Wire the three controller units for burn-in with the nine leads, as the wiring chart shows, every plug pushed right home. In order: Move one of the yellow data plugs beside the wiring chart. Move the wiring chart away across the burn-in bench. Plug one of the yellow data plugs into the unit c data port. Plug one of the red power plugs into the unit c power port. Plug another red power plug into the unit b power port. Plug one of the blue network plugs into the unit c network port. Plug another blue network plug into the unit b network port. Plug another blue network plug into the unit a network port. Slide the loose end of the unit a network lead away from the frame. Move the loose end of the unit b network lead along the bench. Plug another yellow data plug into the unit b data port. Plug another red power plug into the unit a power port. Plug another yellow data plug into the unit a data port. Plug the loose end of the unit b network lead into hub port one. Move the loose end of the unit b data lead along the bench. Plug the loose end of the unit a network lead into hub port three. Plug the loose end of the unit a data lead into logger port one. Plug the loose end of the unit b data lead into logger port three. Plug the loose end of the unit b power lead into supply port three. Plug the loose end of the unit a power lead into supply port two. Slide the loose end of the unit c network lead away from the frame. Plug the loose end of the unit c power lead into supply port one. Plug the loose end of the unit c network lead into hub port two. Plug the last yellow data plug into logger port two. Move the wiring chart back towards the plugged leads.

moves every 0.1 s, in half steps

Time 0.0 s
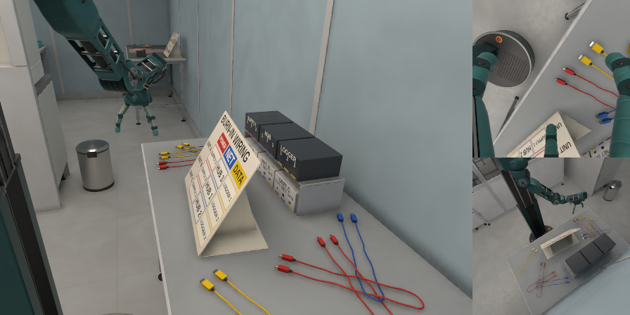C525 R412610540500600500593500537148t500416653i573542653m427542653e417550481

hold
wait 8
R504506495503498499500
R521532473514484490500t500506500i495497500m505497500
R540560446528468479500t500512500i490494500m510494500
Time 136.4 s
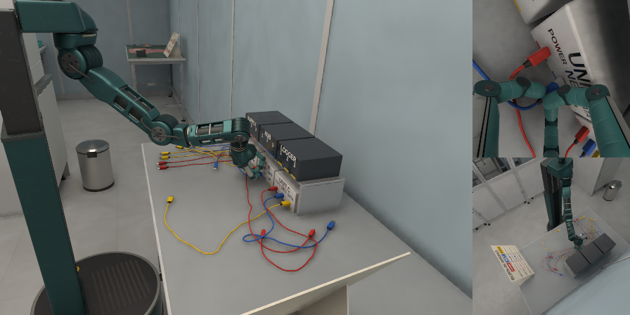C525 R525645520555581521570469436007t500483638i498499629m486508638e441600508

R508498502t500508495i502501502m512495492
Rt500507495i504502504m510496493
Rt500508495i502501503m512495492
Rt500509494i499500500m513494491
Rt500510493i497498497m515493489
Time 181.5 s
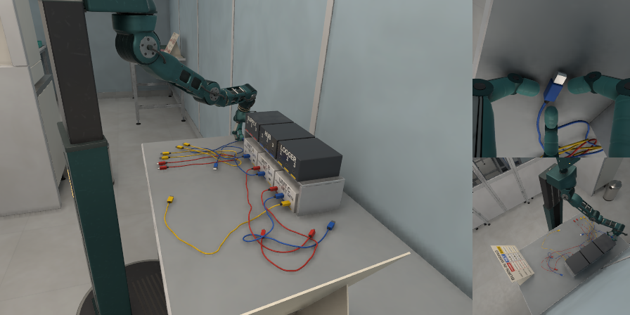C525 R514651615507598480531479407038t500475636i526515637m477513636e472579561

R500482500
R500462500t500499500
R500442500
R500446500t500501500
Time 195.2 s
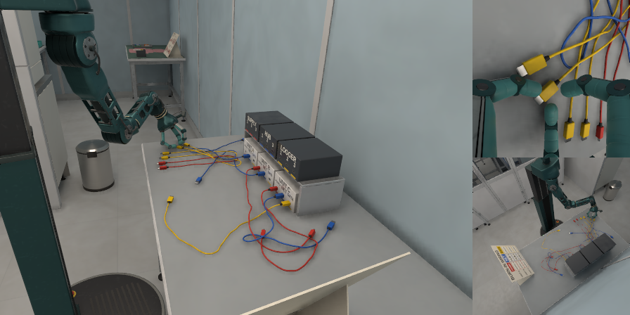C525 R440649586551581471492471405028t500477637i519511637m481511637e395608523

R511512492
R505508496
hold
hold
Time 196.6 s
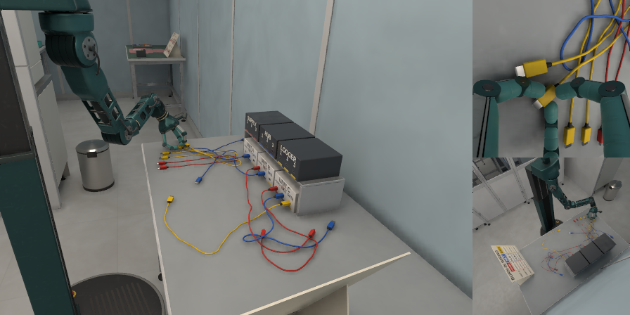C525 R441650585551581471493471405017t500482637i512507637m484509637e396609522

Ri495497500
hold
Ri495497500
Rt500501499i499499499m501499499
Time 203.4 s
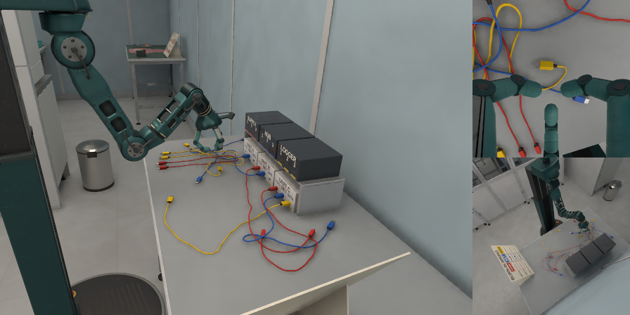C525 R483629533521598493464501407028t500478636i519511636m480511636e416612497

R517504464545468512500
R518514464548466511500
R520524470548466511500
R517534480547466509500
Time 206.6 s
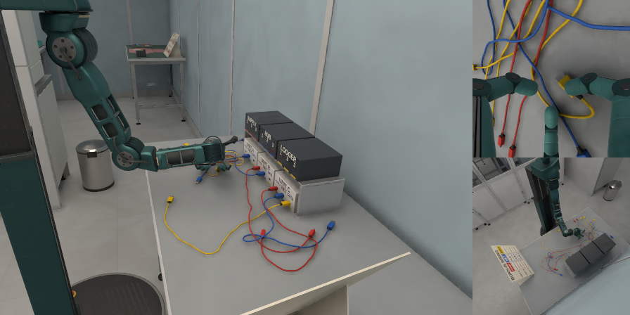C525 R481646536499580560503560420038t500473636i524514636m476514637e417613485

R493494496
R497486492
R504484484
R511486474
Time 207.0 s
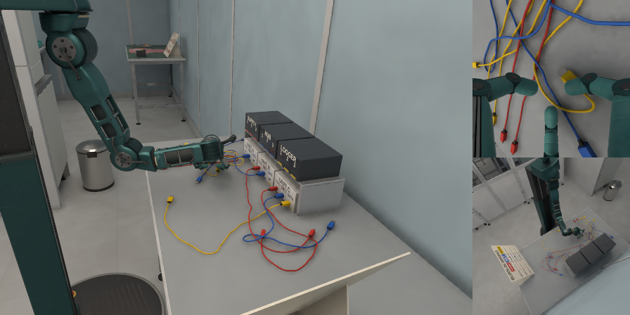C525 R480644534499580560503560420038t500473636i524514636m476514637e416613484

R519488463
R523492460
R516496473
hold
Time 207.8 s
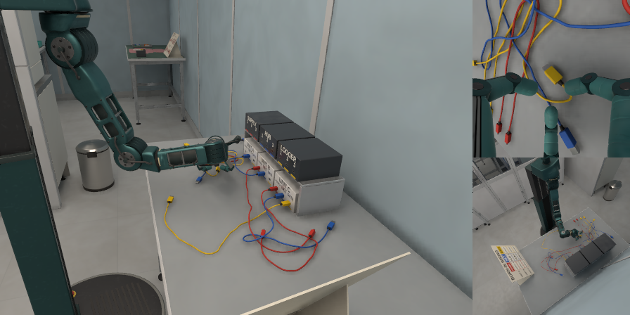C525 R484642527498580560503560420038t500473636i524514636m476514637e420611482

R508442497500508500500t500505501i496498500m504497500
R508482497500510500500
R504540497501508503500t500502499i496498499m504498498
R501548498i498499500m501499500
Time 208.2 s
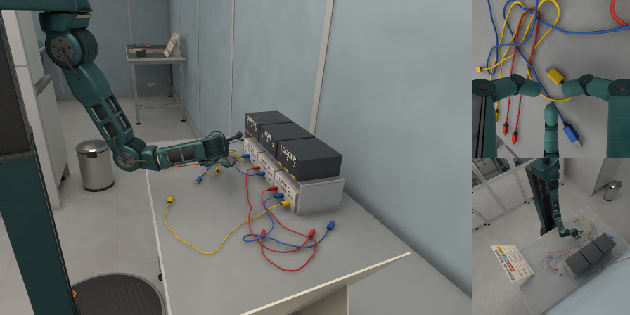C525 R486639527501580560498560420029t500477637i520512636m480511637e419612482

R503520499500502500500t500501498i496498498m504498498
Rt500505497i492495495m508495495
Rt500501500i499499499m501499499
Rt500499502i503501502m497502502
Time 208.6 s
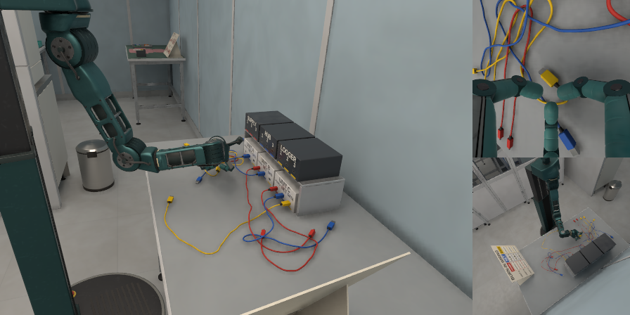C525 R486642527502580560497560420018t500480634i514508633m486508633e419612482

hold
R500504509t500496501i506503502m494504502
R500508527
R500514538501500498500
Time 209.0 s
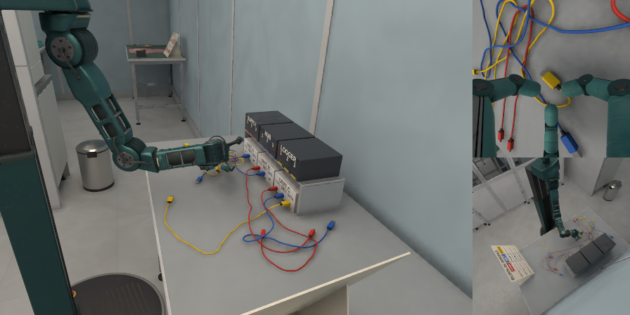C525 R486643529502580560497560420031t500476636i521512636m479512636e419612482

R499516540t500499500
R500520531
R501520516
R502520505
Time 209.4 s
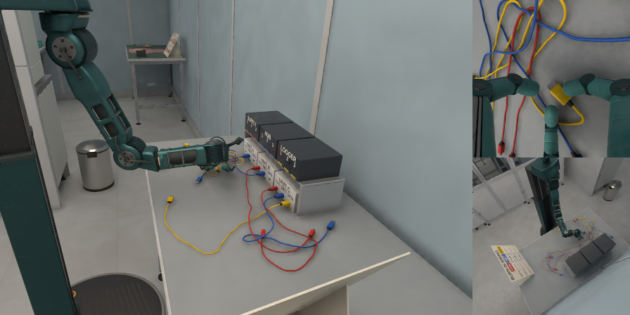C525 R486647535502580560497560420034t500475636i522513636m478513636e418612484

R502518501
R500514500
hold
hold
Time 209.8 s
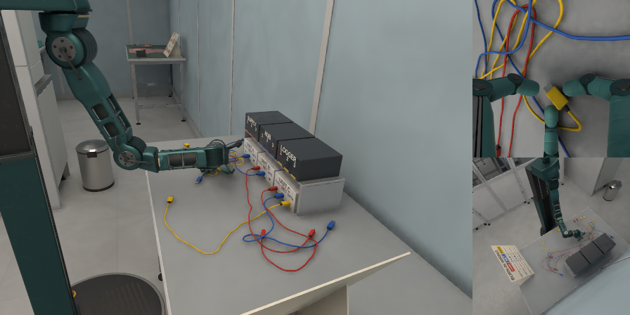C525 R486649535502580560497560420033t500475636i522513636m479512636e418612484

hold
Rm499501501
Rt500503500i498499500m501499501
Rt500506500i496498500m503498501
Rt500505500
Rt500504500i496498500m504498500
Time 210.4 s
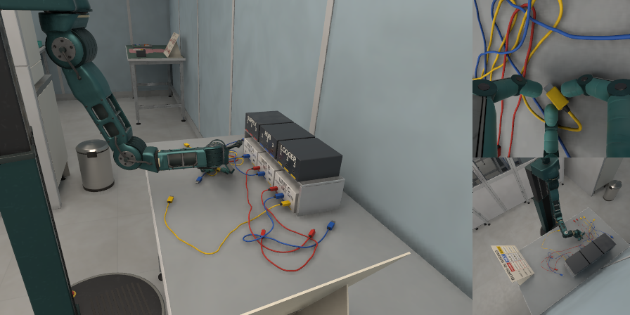C525 R486649535502580560497560420027t500479636i519511636m480511637e419612484

R501504503t500503500i496498500m505497500
Rt500503500i496498500
Rt500503500i496498500m505497500
Rt500504500i499500500m500500499
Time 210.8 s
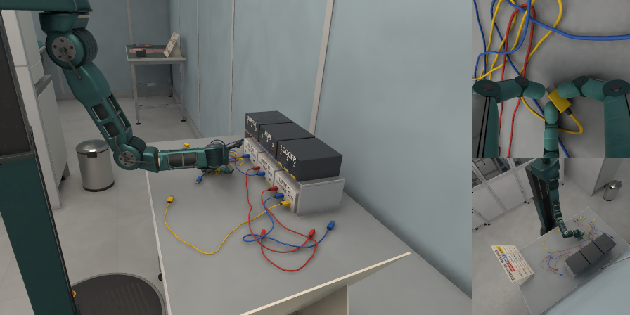C525 R486649535502580560497560420020t500483636i516509637m484509637e418612484

Rt500504500
Rt500504500i500500499
Rt500504500
Rt500504500
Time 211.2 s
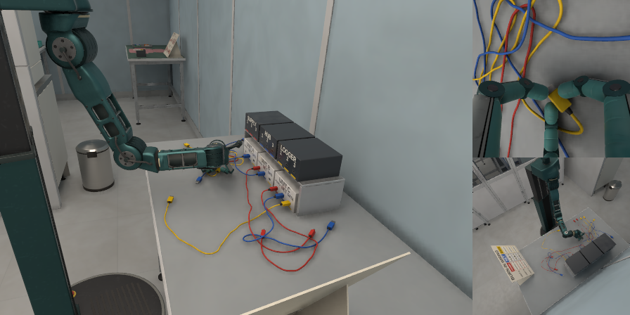C525 R486649536503580560497560420017t500488636i516509637m483510636e418612485

Rt500504500
Rt500500499
Rt500503497i493496496m506496497
Rt500507494i488493492m511493493
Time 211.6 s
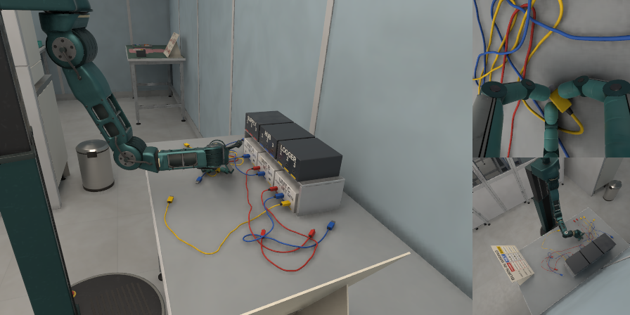C525 R486649536502580560497560420015t500489636i516509636m484509636e418612485

Rt500509494i487492491m512493492
Ri487492491m512493492
hold
Rt500507495i486492490m513493492
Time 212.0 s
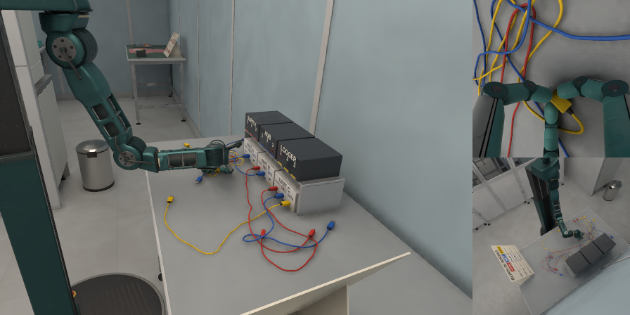C525 R486649536502580560497560420012t500492635i515509636m485509635e418612485

Rm513492491
Rt500508494i485491489m514492491
hold
R500496500m514492490
R502476496
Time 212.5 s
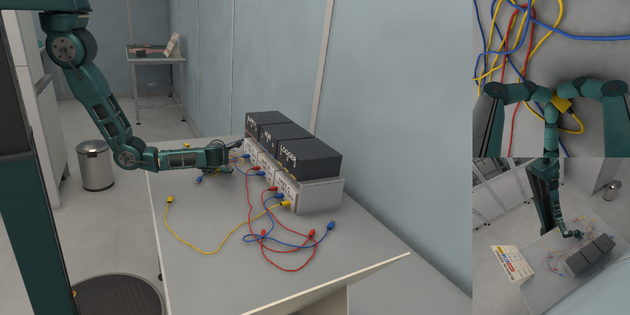C525 R486649536502580560497560420012t500492635i515509637m485509636e418612484

R503452486500504500500t500508494
R511436449500518500500
R514436413500530500500
R518448388500538500500
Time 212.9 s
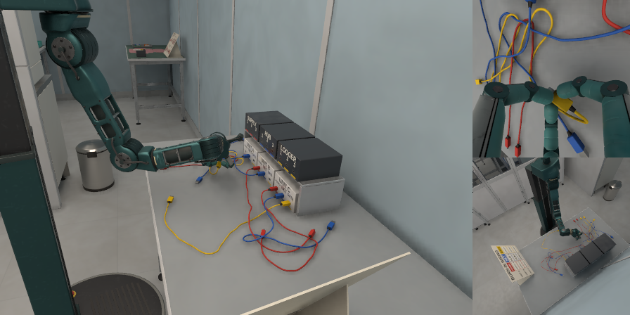C525 R488638526510580559488560421010t500494633i515509637m485509636e416613482

R518466379500542500500
R521488376500544500500
R522508379500544500500
R521528380500544500500t500504499i484491487m515492489
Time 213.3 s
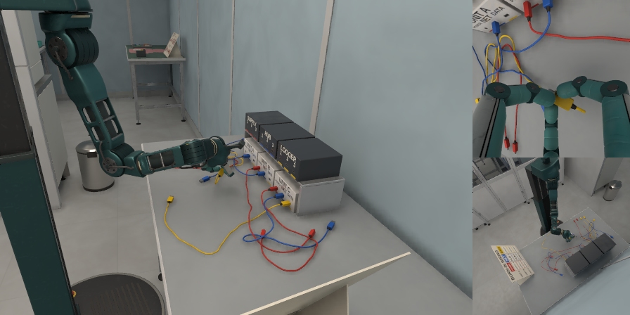C525 R493634500527580554465560429009t500496631i515509637m485509636e410615476

R520542384500540500500
R515554402499534502500
R510558424499526502500
R504552457497514501500
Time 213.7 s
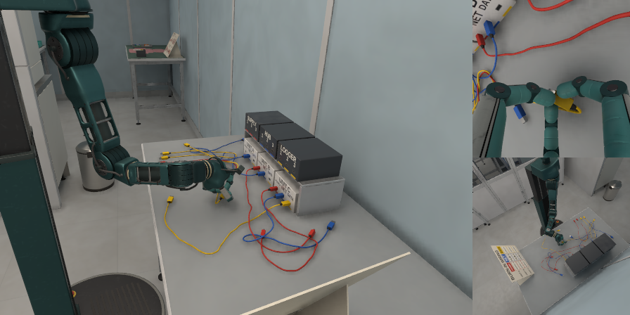C525 R497644479539580547448561440009t500496631i515509638m485509636e407615473

R502538483
R499522497
hold
hold
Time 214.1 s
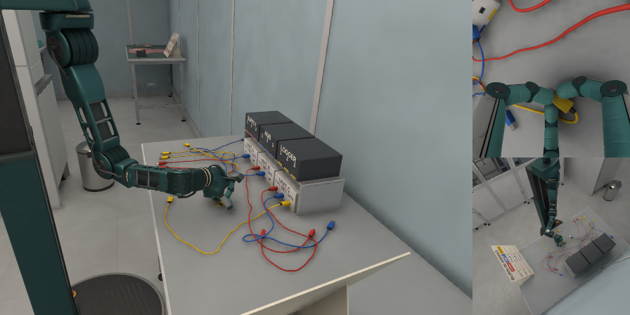C525 R497648478540580545447560440010t500495633i515508637m485509636e407615473

hold
Rt500504498i488494491m512494492
Rt500501499i496498497m504498497
Rt500499500i501500500m499500500
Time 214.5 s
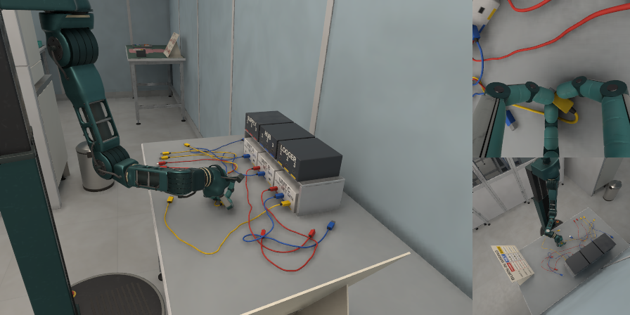C525 R497648478540580545447560440010t500495633i515508637m485509636e407615473

Rt500498500i501501500
Rt500498499i502501500m498501500
Rt500498499i502501500m497501500
Rt500492500i505503500m494503500
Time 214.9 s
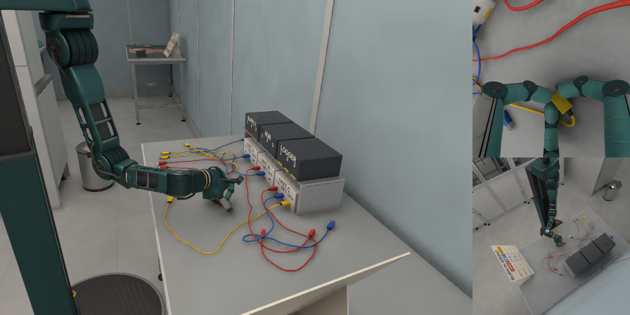C525 R497649477540580544446560441014t500492634i516509637m484509636e407615473

Rt500485502i507504500m491505501
Rt500487502i507504499m491505501
Rt500493502i503502499
R497498501i499499499m496502501
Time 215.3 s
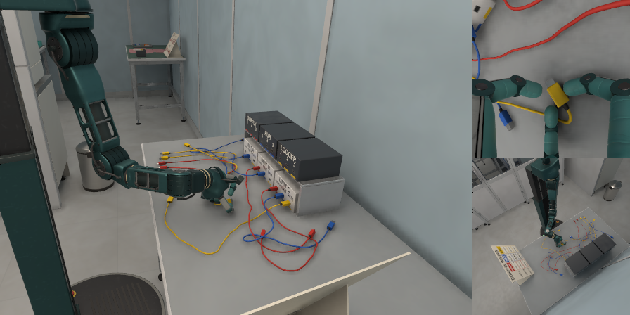C525 R497649477540580545446560440033t500478635i523513637m477513636e407615473

R492490494i496498500m499500501
R485480485m501499501
R479466476m503498500
R477462475m504498500
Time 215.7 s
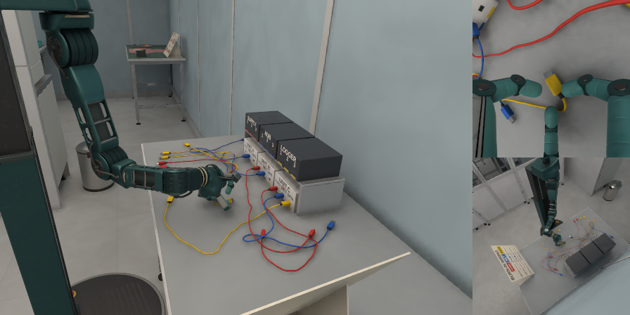C525 R494645474540580545447560440031t500478636i520511636m477513637e406615472

R484472483m503498500
hold
hold
hold
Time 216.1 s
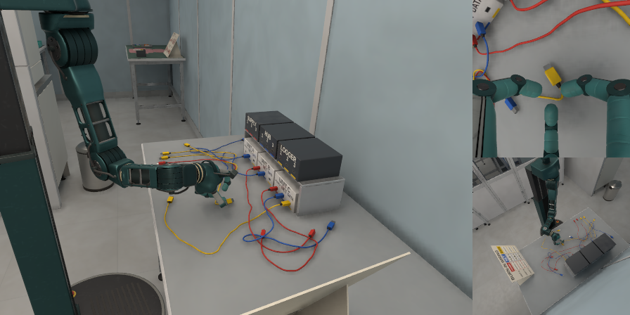C525 R492642472540580545447560440028t500478636i519511636m480511637e405615472

hold
R499472502496516495500
R497452505493532492500
R494484508499540497500
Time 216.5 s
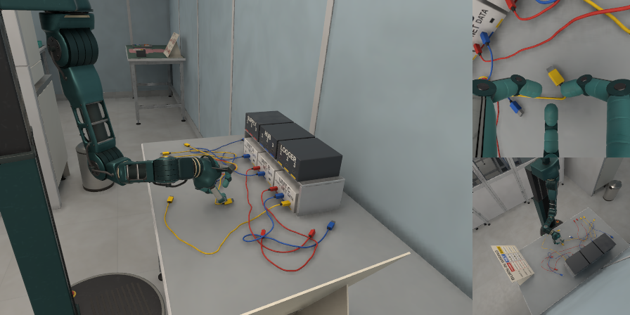C525 R493637472546580538442560445028t500478636i519511636m480511637e401617475

R493532505505536503500
R496540503506524505500
hold
hold
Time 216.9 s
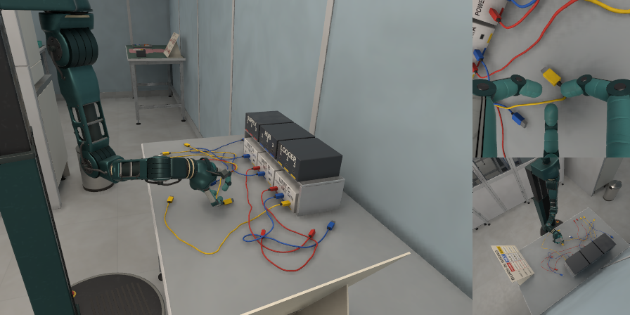C525 R492642473551580532432560458028t500478636i519511636m480511637e394618479

hold
hold
hold
hold
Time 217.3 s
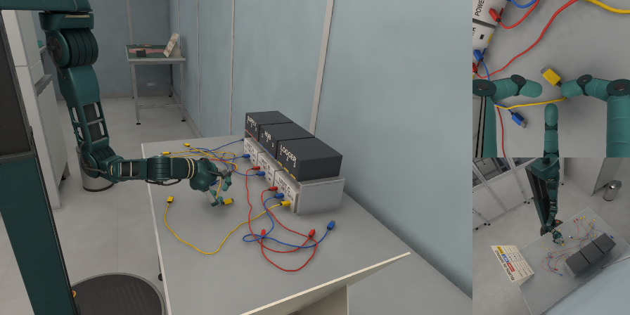C525 R492642473551580532432560458028t500478636i519511636m480511637e394618479

hold
hold
R516508513501498498500t500494500i504503500m496502500
R531516523
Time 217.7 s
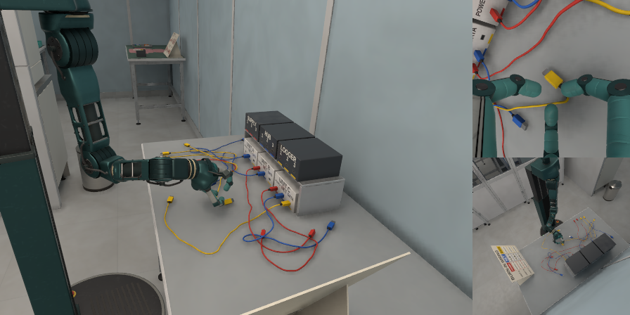C525 R494643474551580532433560458032t500475636i521512636m479512637e395618479

R533522524
R523522516498498499500
R513522509
R506522505
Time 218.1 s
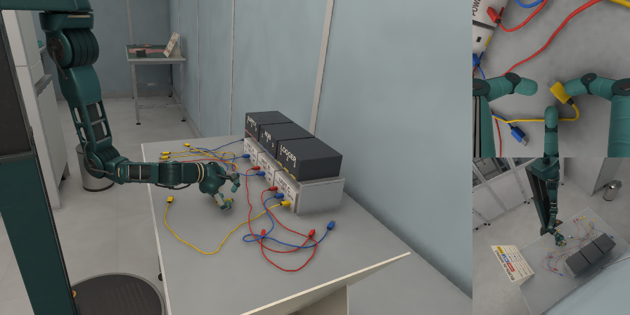C525 R498647477551580532433560456038t500472636i523514637m477514637e397617479

R501516507
R498508508
R497500510
R495496509
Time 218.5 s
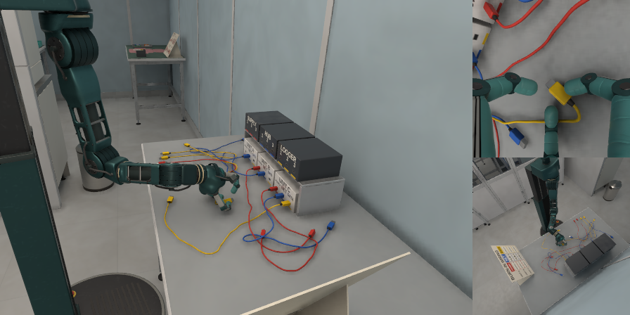C525 R498649479551580532433560456037t500472636i524514637m477513636e397617479

R496494507m498501501
R497492505
R497490505
R495492506
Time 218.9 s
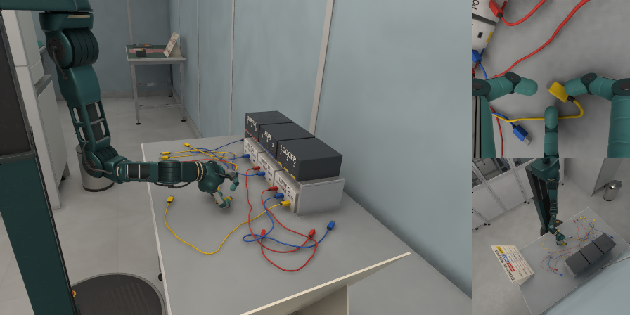C525 R497647480551580532433560456038t500472636i524514637m476514637e396618480

R495494506
R495494509
R495496509
R494498511
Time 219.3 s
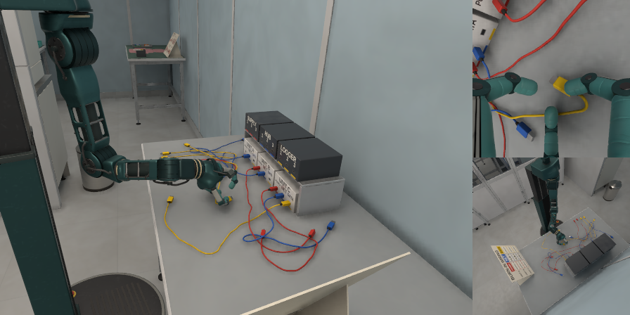C525 R496646482551580532433560457039t500472636i524514637m476514637e394618480

R495498509
R494498508
R492494503
R490488497
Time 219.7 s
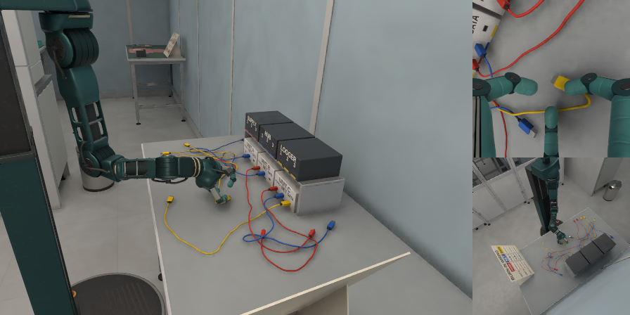C525 R495645483551580532433560456039t500472636i524514636m476514637e393618481

R489484487
R482484477
R479488467
R477492461
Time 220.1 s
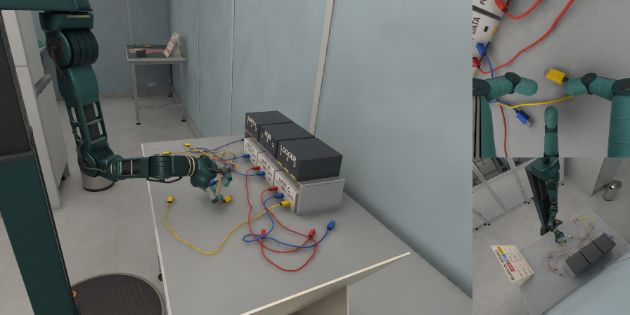C525 R491642478551580532433560457039t500472636i524514636m476514637e392618481

R485496472
hold
hold
hold
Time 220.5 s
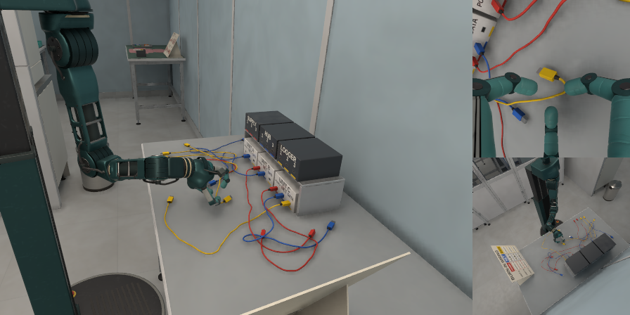C525 R490642475551580532433560456039t500472636i524514636m476514637e392618481

hold
hold
R501500498
hold
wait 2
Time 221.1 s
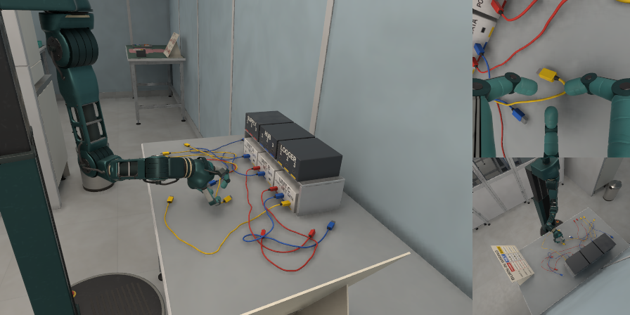C525 R490642475551580532433560456039t500472636i524514636m476514637e392618481

R516502504500486500500t500505500i496498500m505497500
R532506508502472501500
R542506510502464501500t500501500i499499499m502499499
R540506510500464500500t500504498i494497496m505497496
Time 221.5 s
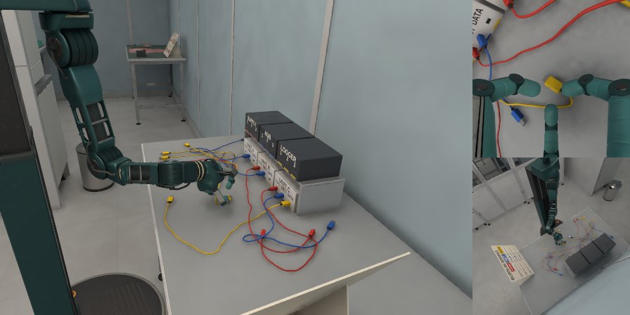C525 R496643477544580542443560445031t500476636i521512636m480512636e401617476

R536506509500468500500t500499500i499500500m501500500
R527508509500474500500t500503499i494497498m506496498
R514512507500484500500t500506497i491495495m510494495
R504518505t500501500i499500500m501500500
